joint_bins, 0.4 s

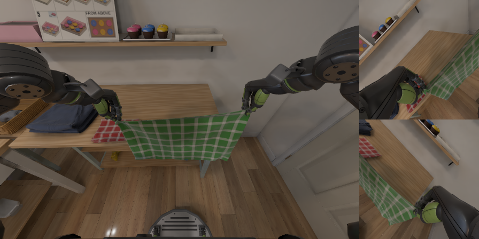R joints 85 63 -51 127 83 -94 44, 401 -224 1165, -2 0 -100, 96 28 -2, 0, tips 17 42 124, 22 51 126, 8 48 125, -12 47 122, -27 49 109. L joints 97 67 -67 133 83 -89 54, 384 219 1146, -2 1 -100, -98 20 2, 0, tips 16 -47 122, 27 -54 126, 4 -52 125, -12 -47 122, -27 -49 109. Torso joints 460. Base. Head 0 46. Camera 103 0 1430, 70 0 -72, 0 -100 0

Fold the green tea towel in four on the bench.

113 131 120 132 119 136 128 0 128 128 128 128 128 128 128 128 128 128 128 128 128 128 128 119 131 110 132 117 140 130 0 128 128 128 128 128 128 128 128 128 128 128 128 128 128 128 128 128 128 128 128 128
